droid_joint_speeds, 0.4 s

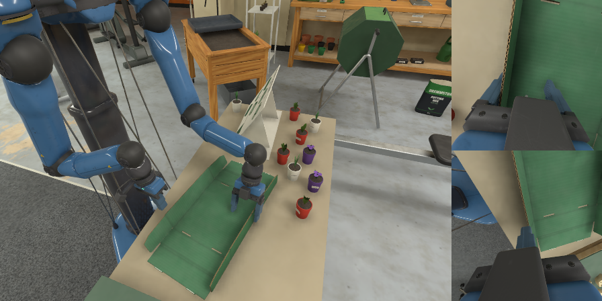R joints -15 -20 136 2 -104 -75, 325 -144 896, 19 8 -98, 98 -1 19, 0. L joints -15 20 76 19 -88 -74, 552 18 821, 5 -35 -94, -100 -2 -5, 80. Torso joints 692. Base. Camera 792 -466 1573, -41 64 -65, 85 52 -3

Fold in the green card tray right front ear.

[0.29, -0.30, -0.15, -0.10, 0.49, -0.34, 1.00, 0.00, 0.00, -0.01, 0.00, 0.00, 0.00, 0.14, 0.000, 0.000, 0.000, 0.000]
